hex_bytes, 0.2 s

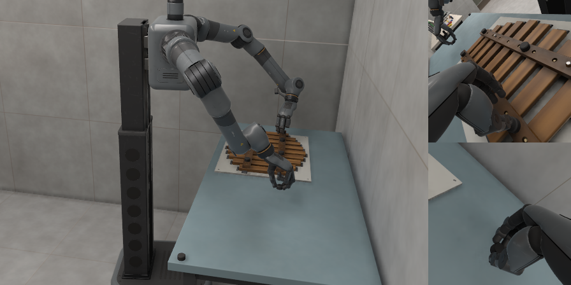R 268 754 1466, 1 100 0, 100 -1 -7, 16, tips 17 31 123, 25 64 124, 6 64 124, -13 40 61. L 354 748 2027, 1 100 2, 41 -2 91, 31, tips 17 -23 124, 26 -70 124, 6 -70 124, -13 -40 67. Base. Camera 814, 2 38 93, 100 -4 0

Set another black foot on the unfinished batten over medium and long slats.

A657C577E80E8116DAFDE8008008008008008008008008007FF80D7F4800800800800800800A7C800800800800800800800800800800800800800800800
